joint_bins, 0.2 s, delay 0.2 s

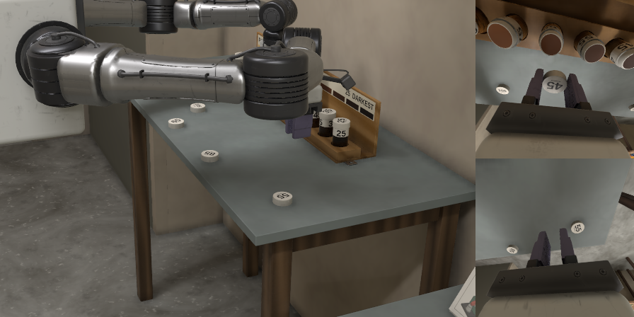R joints 96 46 -99 108 -88 84 -119, 505 -212 946, 1 0 -100, 1 -100 0, 20. L joints 78 24 -75 77 77 -97 52, 615 129 923, 0 0 -100, 1 -100 0, 38. Torso joints 429. Base. Camera -158 -1482 1518, 35 84 -41, 92 -38 1

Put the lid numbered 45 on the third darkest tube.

129 140 127 138 127 129 126 54 133 103 128 92 125 130 118 82 128 128 128 128
